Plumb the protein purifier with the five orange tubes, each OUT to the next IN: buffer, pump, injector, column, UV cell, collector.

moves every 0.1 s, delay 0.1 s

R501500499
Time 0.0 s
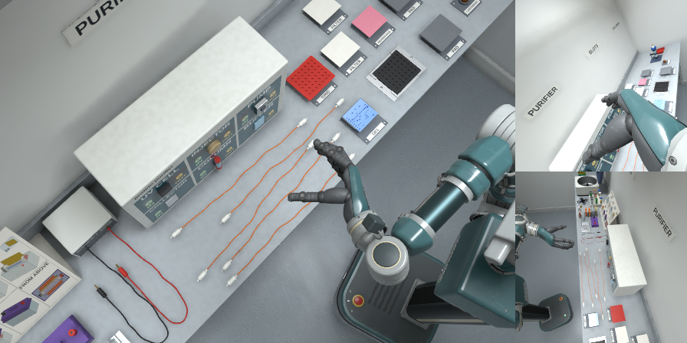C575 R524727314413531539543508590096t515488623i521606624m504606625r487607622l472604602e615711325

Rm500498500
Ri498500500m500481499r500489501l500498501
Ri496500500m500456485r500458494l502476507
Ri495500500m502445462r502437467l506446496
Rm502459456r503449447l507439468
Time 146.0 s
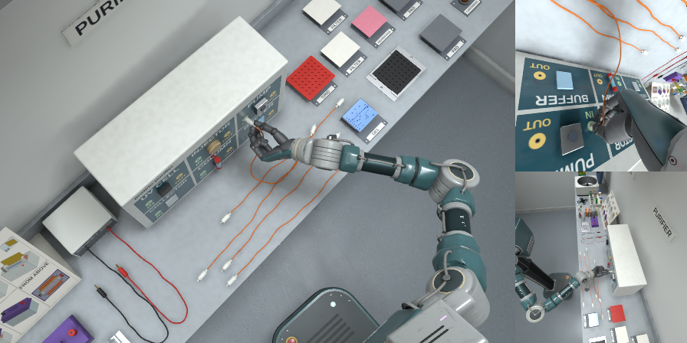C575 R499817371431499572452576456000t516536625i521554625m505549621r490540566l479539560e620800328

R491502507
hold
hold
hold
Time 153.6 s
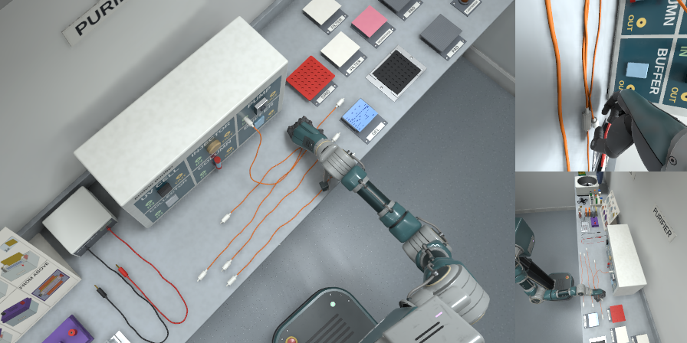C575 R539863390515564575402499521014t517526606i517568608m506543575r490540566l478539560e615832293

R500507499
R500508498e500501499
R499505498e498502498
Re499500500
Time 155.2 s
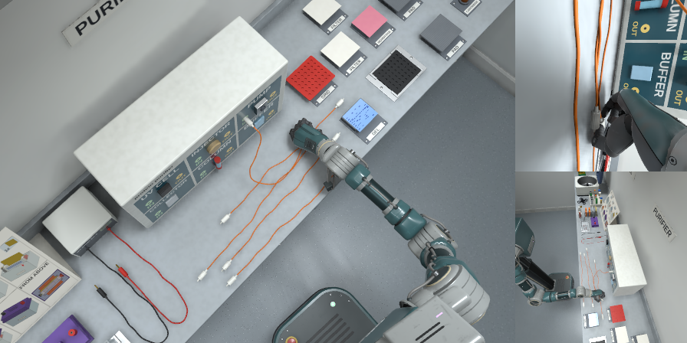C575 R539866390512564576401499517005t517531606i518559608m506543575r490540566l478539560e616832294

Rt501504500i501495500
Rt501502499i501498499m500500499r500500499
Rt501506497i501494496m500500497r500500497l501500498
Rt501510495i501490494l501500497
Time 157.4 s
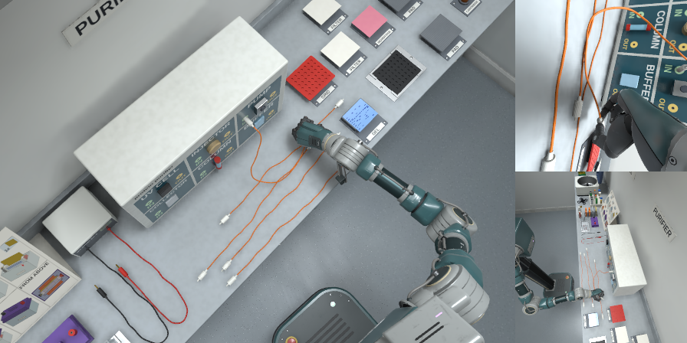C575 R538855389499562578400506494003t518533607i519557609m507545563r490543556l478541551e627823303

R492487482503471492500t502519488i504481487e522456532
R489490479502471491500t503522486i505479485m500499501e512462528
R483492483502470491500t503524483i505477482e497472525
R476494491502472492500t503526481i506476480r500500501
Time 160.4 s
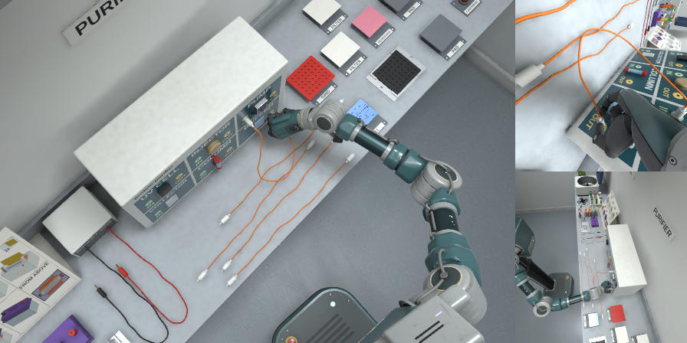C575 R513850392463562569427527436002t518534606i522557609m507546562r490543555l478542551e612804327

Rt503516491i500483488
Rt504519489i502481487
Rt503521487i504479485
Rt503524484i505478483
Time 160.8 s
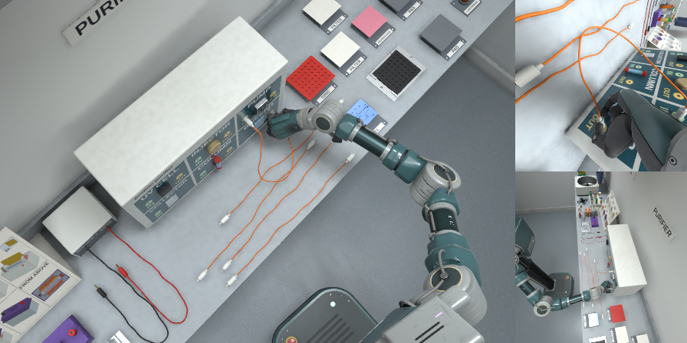C575 R513850392463563568428527436003t519533607i519557608m507546562r490543555l478542551e612805327

Rt503526482i506476481
hold
Rt502526482
hold
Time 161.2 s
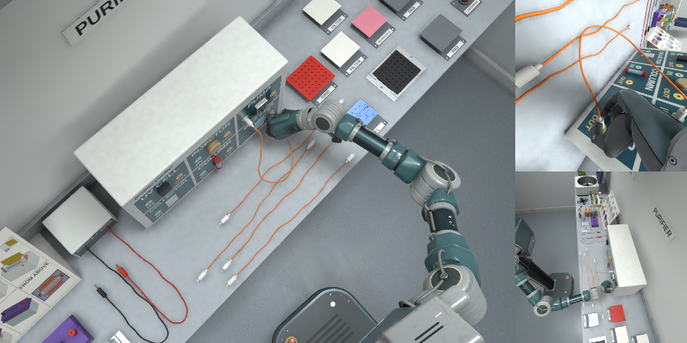C575 R513850392462563568428526436003t520533607i518557608m507546562r490543555l478542551e612805327

hold
R501498502500498499500
R501497502498496498500
R501497501497494498500
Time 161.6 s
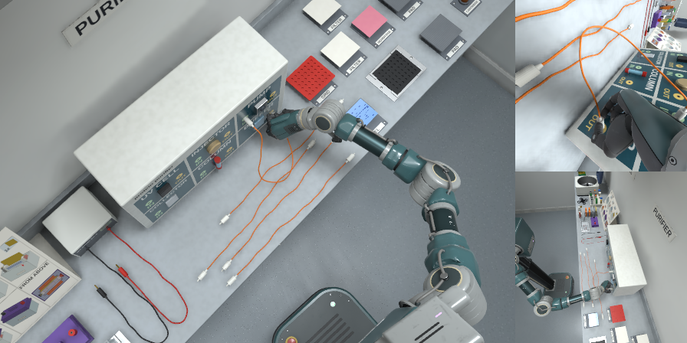C575 R513850392461563567430527434003t520533607i518557608m507546562r490543555l478542551e611804328

R501498501497494498500
R500498501
R500498500500499499500
hold
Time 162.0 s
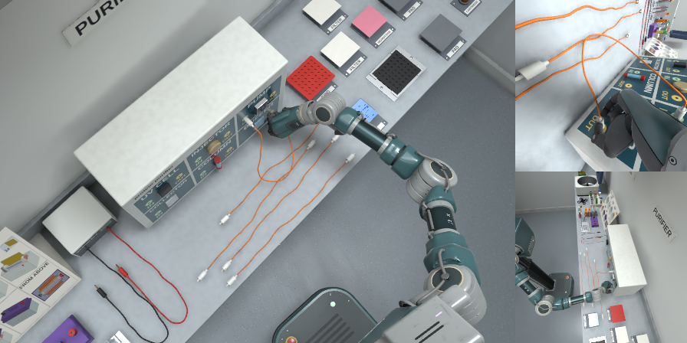C575 R513849392459567562435526429003t520533607i518557608m507546562r490543555l478542551e609803329

hold
hold
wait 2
R497498504
R494498507
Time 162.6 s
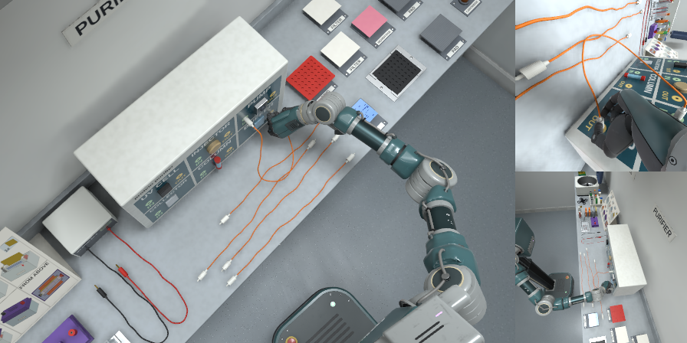C575 R513849392459567562435527429003t520533607i518557608m507546562r490543555l478542551e609803329

hold
Rt500526481
hold
hold
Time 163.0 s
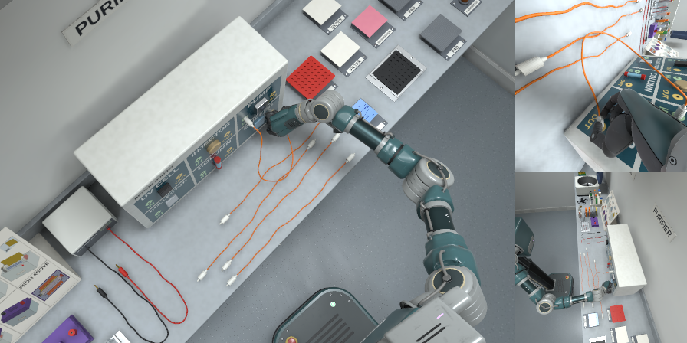C575 R512849393459567562435526429003t522534607i518557608m507546562r490543555l478542551e607803329

Rt498525482
hold
R500498501
R500499500
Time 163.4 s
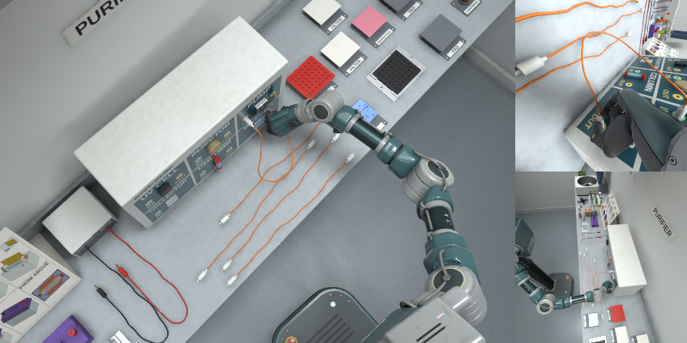C575 R512849393459567562435526429003t522534607i518557608m507546562r490543555l478542551e607803329

R500499500
hold
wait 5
R500498500t498515491i503484490
R501498499t500501499i501498499
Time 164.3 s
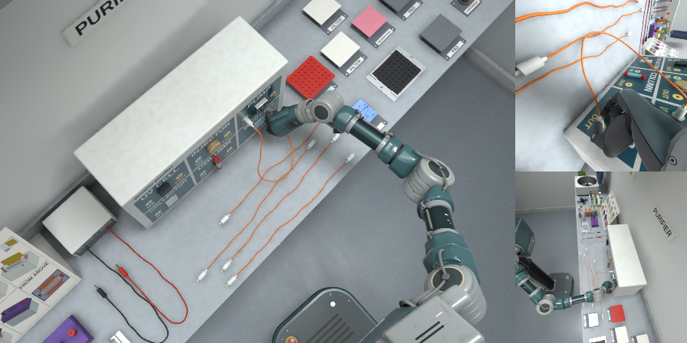C575 R512849393459567562435526429002t522534607i518557609m507546562r490543555l478542551e607803329

Rt500499500i500501500
Rt500498500i499502500
R502499497t500497500i499502500
R504499495501499500500t500497500i499502500
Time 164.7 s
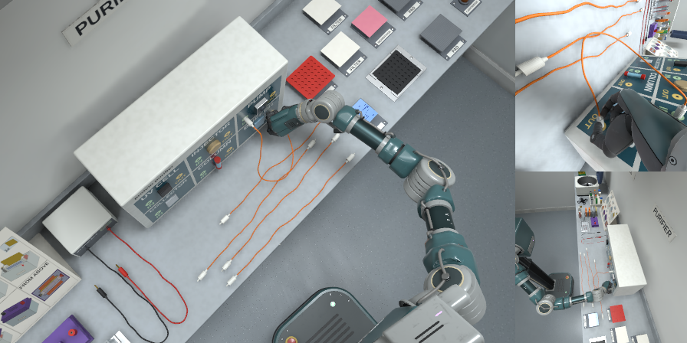C575 R512849393459567562435526429005t522533607i519559609m507546562r490543555l478542551e608803329

R506500494506497500500t499495500i499506499m500499504r500499502l500499501
R507500493512495499500t497498500m500498507r500498506l501498505
R508500492518493499500i500503499m500498507r500498504l500499503
R508500492521491499500t497501500m500499507r500498506l501498505
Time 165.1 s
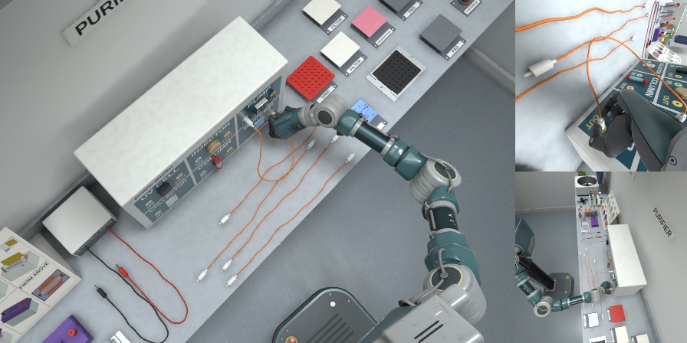C575 R515849392457561566438533429011t520528607i518564608m507544566r490542558l478541552e613803328

R508501493524489499500r500499505l500499504
R507501494525489499500m500500503
R507501492525489499500
R507500492525489499500m500500501r500500502l501500501
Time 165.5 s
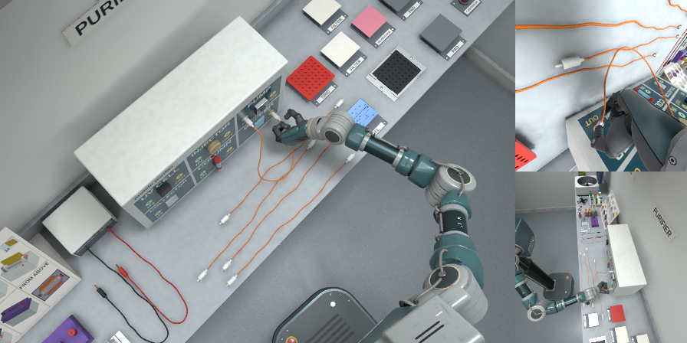C575 R518849390447537576448557437010t518529607i518565608m507543573r490540564l478539558e622804325

R507500492524489499500
R507500493523490499500l500500501
R505501495520491499500
R503501496515493499500
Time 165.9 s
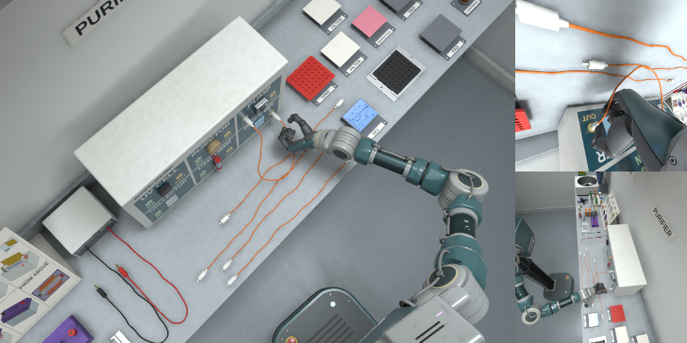C575 R521848387434507575459580456010t518529607i518565608m507543574r490540566l479539559e630804321

R501500498509496500500
hold
hold
hold
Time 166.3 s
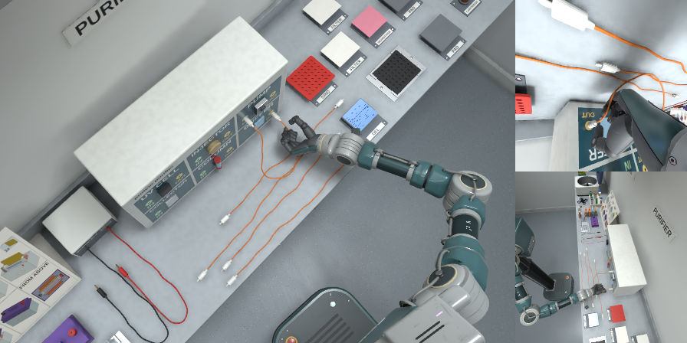C575 R521848387430499572461585464010t518529607i518565608m507543574r490540566l478539559e631804321

Rt498504504i501497501m499499502
Rm499501504
Rt498504504i501497501m499501504
Rt499502503i501497501m500501504
Rt499501503i501497501m500502504
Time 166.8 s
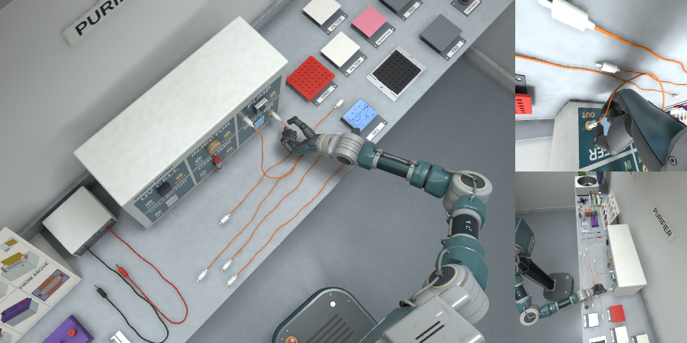C575 R521848387431499572461584463005t515533611i519562609m505544578r490540566l478539559e631804321

Rt499500503i501497501m500502504
Rt498499503i501497501m500502504
Rt498499503i501497501m500502504
Rt498499503i501497501m500502504
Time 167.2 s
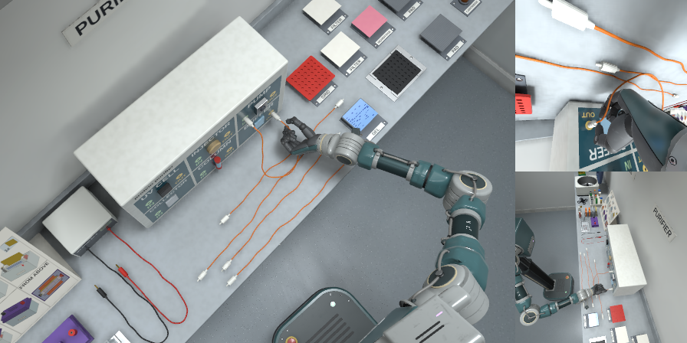C575 R521848387431499572461584463004t514533615i520558610m506546583r490540566l478539559e631804321

Rt499499503i501497501m500502504
Rt499499502i500497501m500501503
Rt499498502i500499501m500500503
Rt499498502i500500502
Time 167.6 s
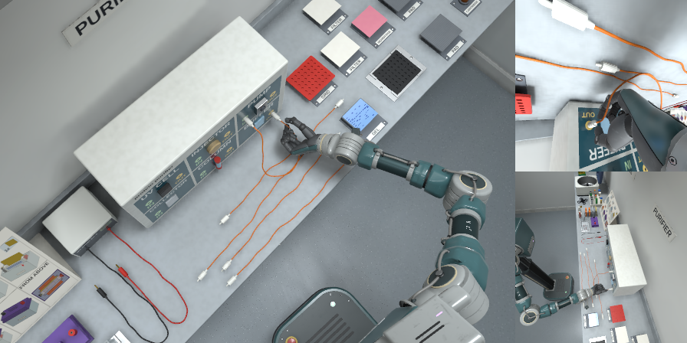C575 R521848387431499572461584463005t512531619i521555612m506548588r490540566l478539559e631804321

Ri500501502m500500502
Rt499499501m500500502
Rt499499501i500502502
Rt499498501m500499502
Rt499497502m500499502
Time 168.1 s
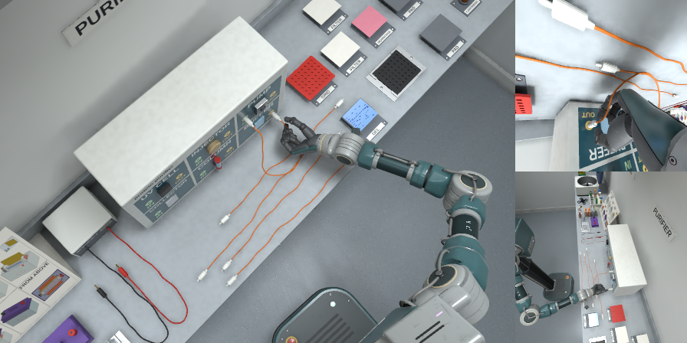C575 R521848387431499572461584463008t511529621i521557615m506547591r490540566l478539559e631804321

R499500499t499496502i500501501m500500502
Rt499496502i500501501m500500502
Ri500501501m500500502
Ri500501502m500500502
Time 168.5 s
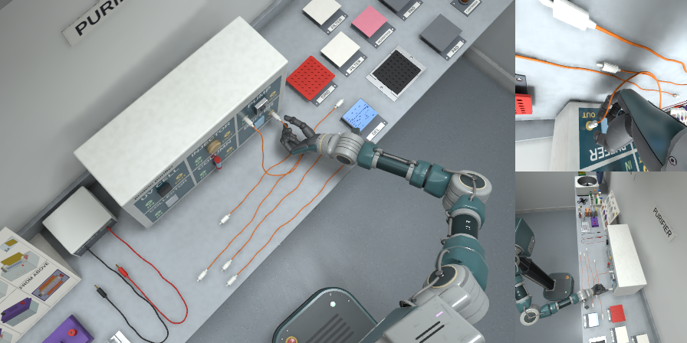C575 R521848387431499572461585463014t509524623i521558617m506547594r490540566l478539559e631804321

R499499498m500500502
R499499499i500502501m500500502
Ri500502501m500500502
R500500499i500502501m500500502
Ri500501501m500500502
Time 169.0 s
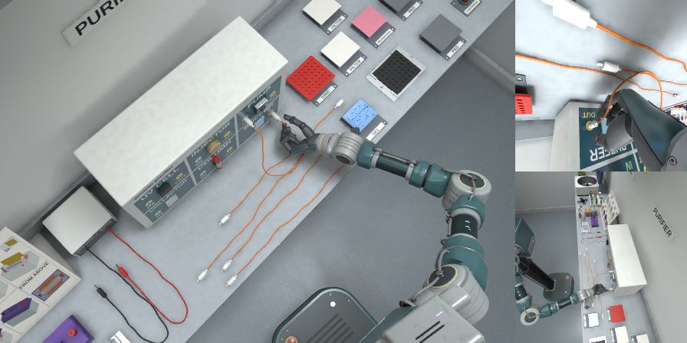C575 R521849387430499572461584463015t509523623i521561618m506547597r490540566l478539559e630804322

R499499499i500501501m500500502
Ri500501501m500500502
Ri500501501m500500502
Ri500501501m500500502
